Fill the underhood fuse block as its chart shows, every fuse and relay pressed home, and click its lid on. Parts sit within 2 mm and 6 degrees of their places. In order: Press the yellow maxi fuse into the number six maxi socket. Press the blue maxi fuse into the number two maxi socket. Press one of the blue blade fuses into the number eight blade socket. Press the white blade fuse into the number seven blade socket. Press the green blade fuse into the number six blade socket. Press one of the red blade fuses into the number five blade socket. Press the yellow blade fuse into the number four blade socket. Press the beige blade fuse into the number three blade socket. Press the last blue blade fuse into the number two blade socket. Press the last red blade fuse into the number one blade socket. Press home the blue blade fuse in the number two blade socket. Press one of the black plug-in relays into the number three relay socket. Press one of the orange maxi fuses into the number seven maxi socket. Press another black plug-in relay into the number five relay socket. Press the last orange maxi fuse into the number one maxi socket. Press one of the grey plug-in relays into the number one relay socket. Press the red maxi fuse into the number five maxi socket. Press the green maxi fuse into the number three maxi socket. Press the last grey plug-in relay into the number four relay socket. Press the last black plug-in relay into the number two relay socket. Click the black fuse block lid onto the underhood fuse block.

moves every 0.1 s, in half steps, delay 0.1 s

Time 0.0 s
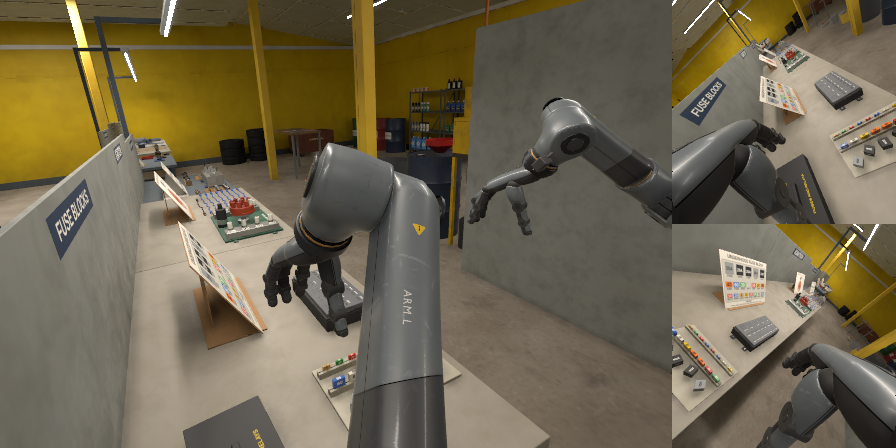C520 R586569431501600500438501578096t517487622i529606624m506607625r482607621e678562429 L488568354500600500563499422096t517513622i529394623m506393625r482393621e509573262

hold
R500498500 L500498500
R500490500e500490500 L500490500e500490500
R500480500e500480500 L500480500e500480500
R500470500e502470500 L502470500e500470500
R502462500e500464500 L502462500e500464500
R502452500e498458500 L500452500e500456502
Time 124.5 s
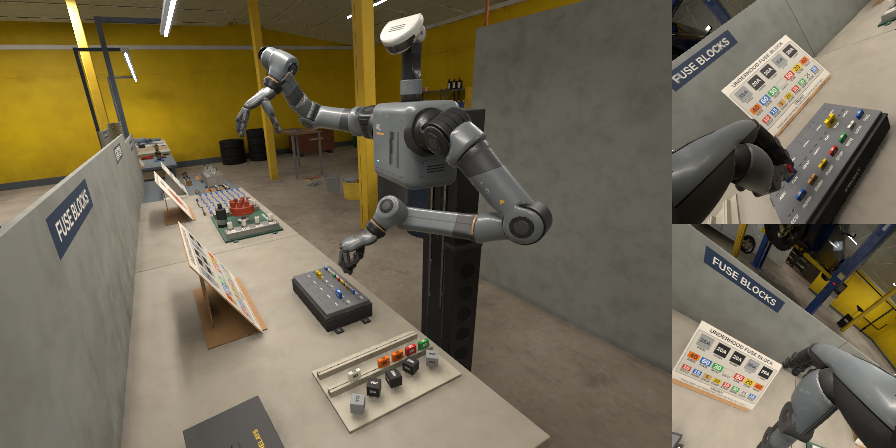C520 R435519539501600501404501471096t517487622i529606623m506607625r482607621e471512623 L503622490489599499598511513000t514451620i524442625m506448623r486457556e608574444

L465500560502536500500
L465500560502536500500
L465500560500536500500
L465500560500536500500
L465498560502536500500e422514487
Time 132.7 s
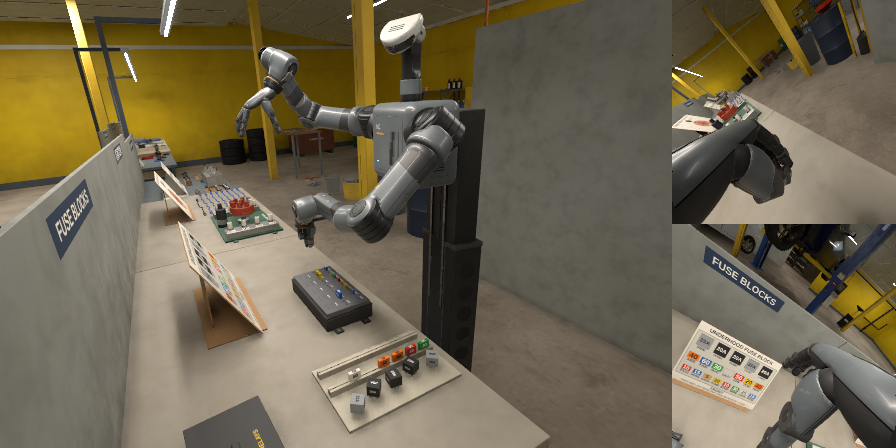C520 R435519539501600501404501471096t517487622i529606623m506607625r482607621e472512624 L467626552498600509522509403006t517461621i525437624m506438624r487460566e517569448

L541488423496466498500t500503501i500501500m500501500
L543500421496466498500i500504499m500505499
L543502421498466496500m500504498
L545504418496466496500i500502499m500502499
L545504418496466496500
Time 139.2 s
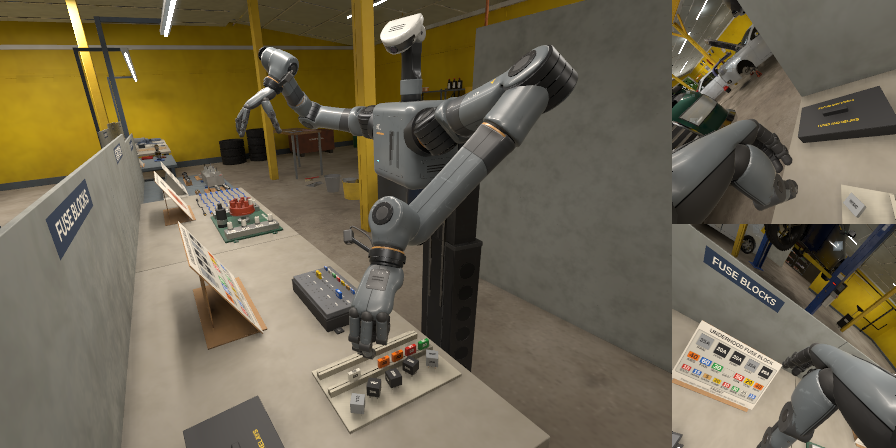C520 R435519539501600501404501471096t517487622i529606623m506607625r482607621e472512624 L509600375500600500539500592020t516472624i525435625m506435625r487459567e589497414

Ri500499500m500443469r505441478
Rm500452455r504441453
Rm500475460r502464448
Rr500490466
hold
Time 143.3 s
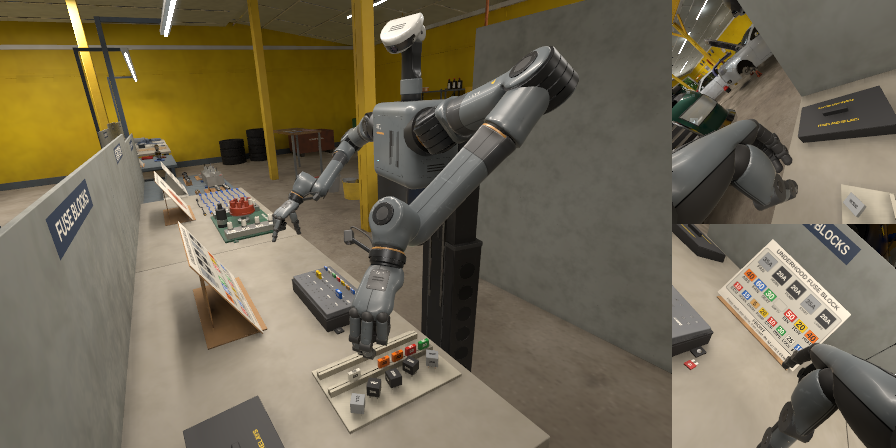C520 R443622569495600500421496439071t517487622i529605624m506544575r487540567e514543651 L509600375500600500539500592020t516472624i525435625m506435625r487459567e590497414

R504504504502504496500
hold
hold
R507504489t500501500i500497501
R513512476t500506502i499488502
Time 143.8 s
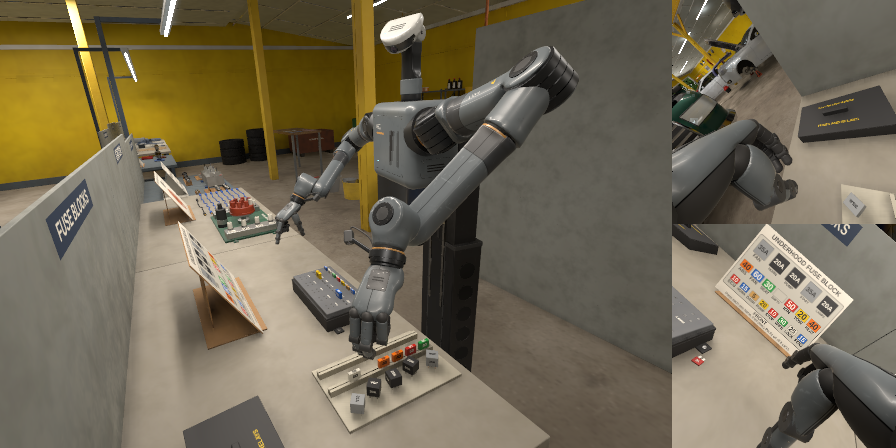C520 R445624570501600500418500443071t517487622i529605624m506544575r487540567e514543651 L509600375500600500539500592020t516472624i525435625m506435625r487459567e590497414

R520518463498504502500t500512502i499484499
R523522457498508502500t500514501i499487497
R527524453500510500500t500510500i499489491
R528526448500510500500t500508495i499489486
R528526446498510502500t500511487i499489488
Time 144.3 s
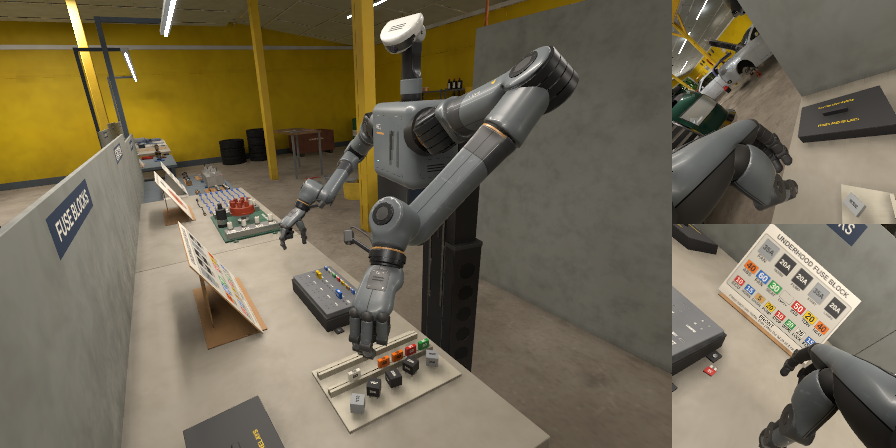C520 R450629561500600500415500447048t517501624i527586621m506544575r487540567e517556647 L509600375500600500539500592020t516472624i525435625m506435625r487459567e590497414

R528526448498510502500t500512485i499490493
R530526448498510502500t500510488i499491498e514554462
R530528448500510502500t500510494i500496499e513552458
R528528448500510500500t500504500i500497499
R528528448498510500500t501512497i499487495m500500498r500500498
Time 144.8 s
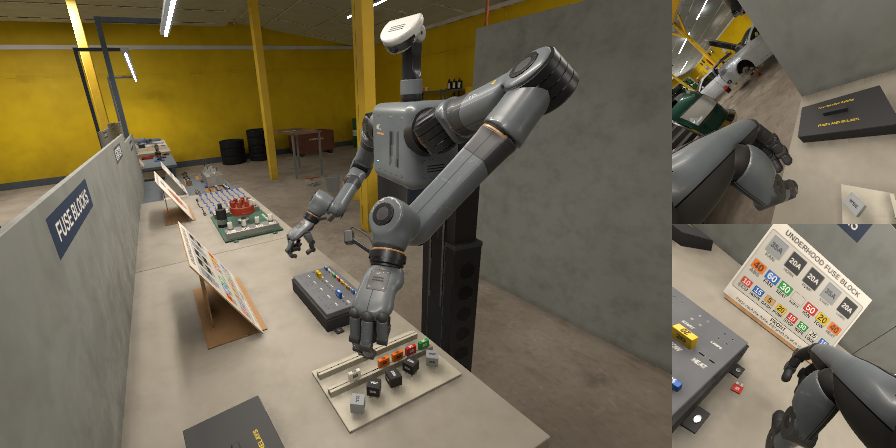C520 R458636546498600499411498455024t517517608i526570609m506544575r487540567e522573636 L509600375500600500539500592020t516472624i525435625m506435625r487459567e590497414

R527528453498508502500t500503499i500499500m500500499r500500499
R523528459500508502500t500502499m500500501r500500501
R515530472m500500501r500500501
R508528485i500502501
R503516494498500500500
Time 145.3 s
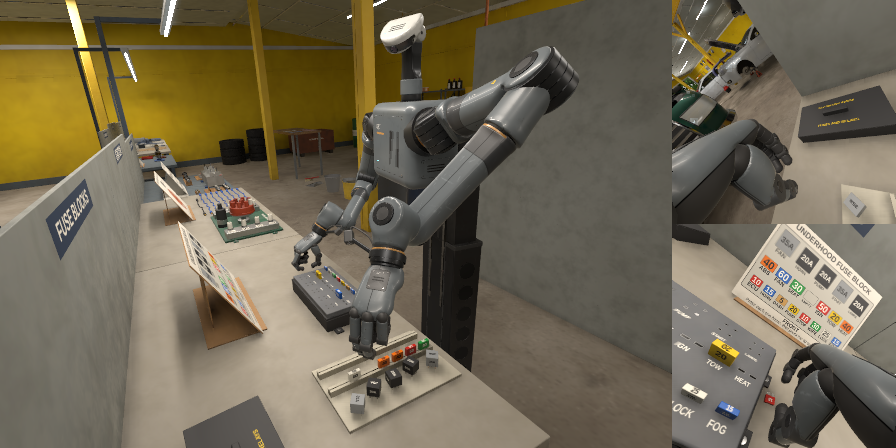C520 R464643535497600499408497462016t518524607i526568608m506544575r487540567e527583625 L509600375500600500539500592020t516472624i525435625m506435625r487459567e590497414

R500506500
hold
hold
R490508501
R482518502
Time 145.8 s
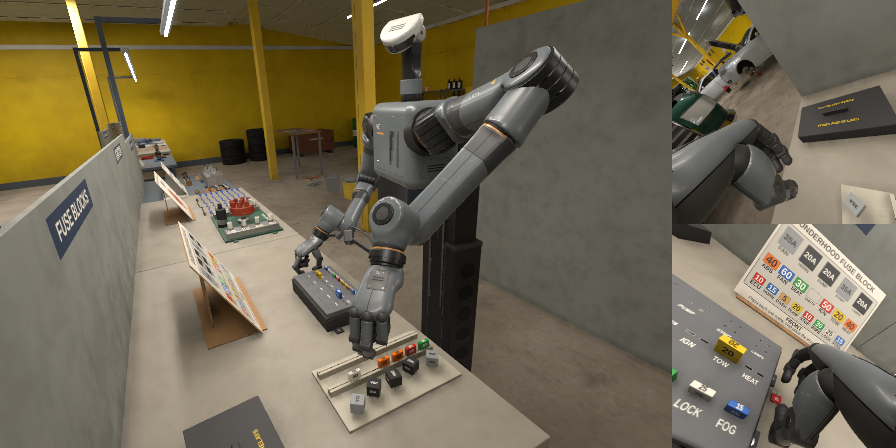C520 R465647534497600498408496462017t517523607i526569609m506544575r487540567e527584624 L509600375500600500539500592020t516472624i525435625m506435625r487459567e590497414

R478524503
R480526504
R486524504
R494520501
hold
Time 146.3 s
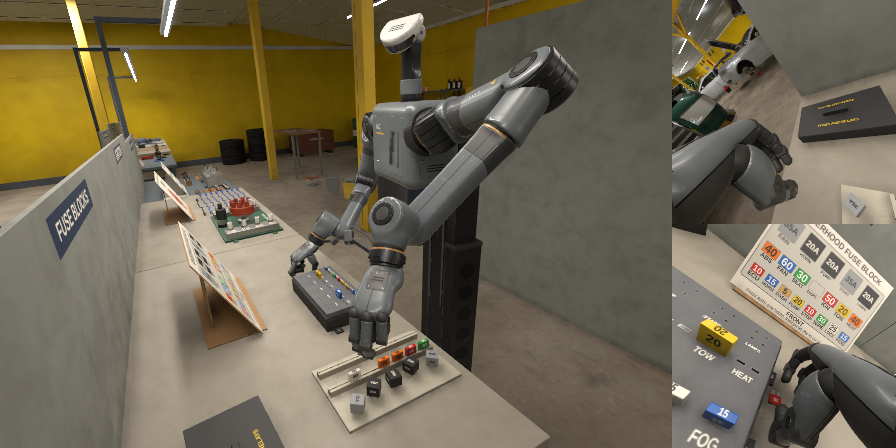C520 R460653535497600498408497462017t517523607i526569609m506544575r487540567e525585622 L509600375500600500539500592020t516472624i525435625m506435625r487459567e590497414

hold
R500500500
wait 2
R500502500
R500506500
R500506500
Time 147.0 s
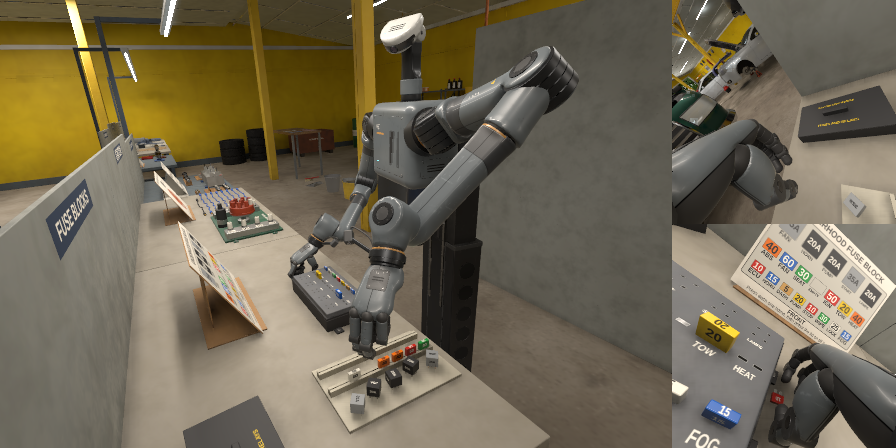C520 R460654535497600498408496462017t517523607i526569609m506544575r487540567e525585621 L509600375500600500539500592020t516472624i525435625m506435625r487459567e590497414

R500506500
R500508500
R500508500
R500506500e494500501
R500506500
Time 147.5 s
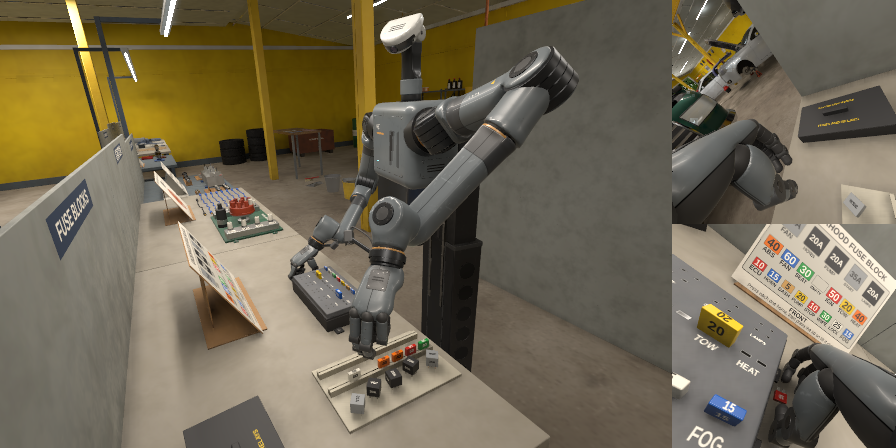C520 R460656535497600498408496462017t517523607i526569609m506544575r487540567e525585621 L509600375500600500539500592020t516472624i525435625m506435625r487459567e590497414

R500506502
R500500500
Rt500500501
hold
hold
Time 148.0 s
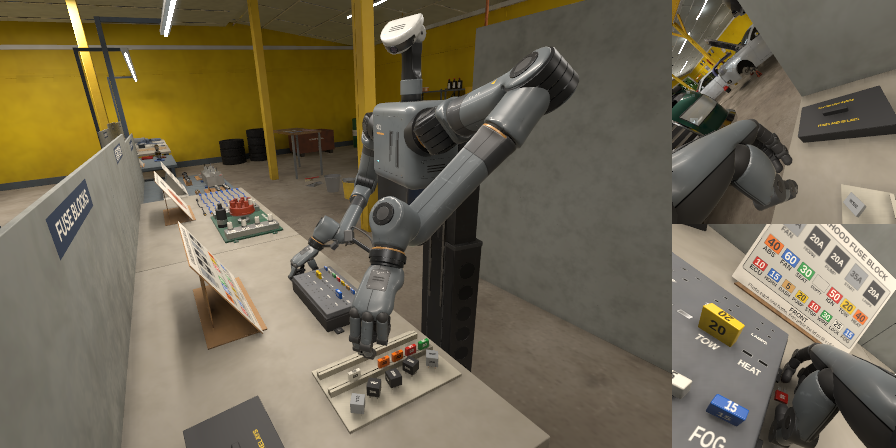C520 R460656535497600498408497462017t517523607i526569609m506544575r487540567e525585621 L509600375500600500539500592020t516472624i525435625m506435625r487459567e590497414

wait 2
Rt500502500i500498500
R500500502t500505500i500495500
hold
Ri500495500
Rt500502500i500495500
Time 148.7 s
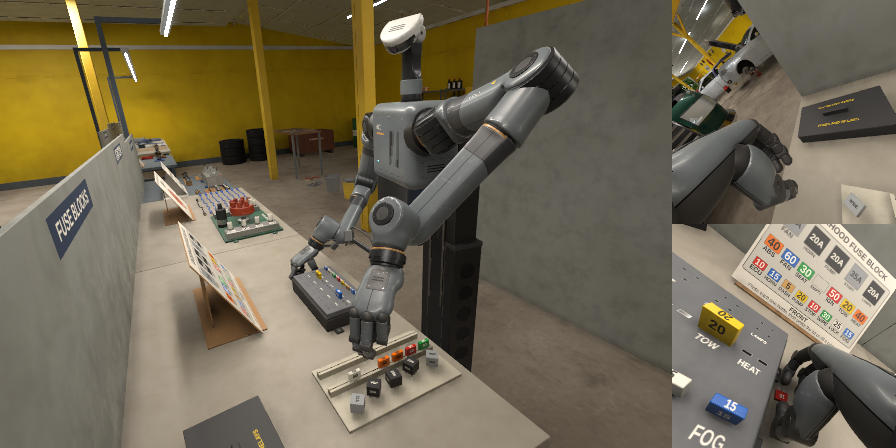C520 R460656535497600498408497462010t517528608i526564609m506544575r487540567e525585621 L509600375500600500539500592020t516472624i525435625m506435625r487459567e590497414

Ri500495500
Rt500502500i500495500
Rt500503500i500495500
Rt500503500i500495500
R500502500t500499499i500499499
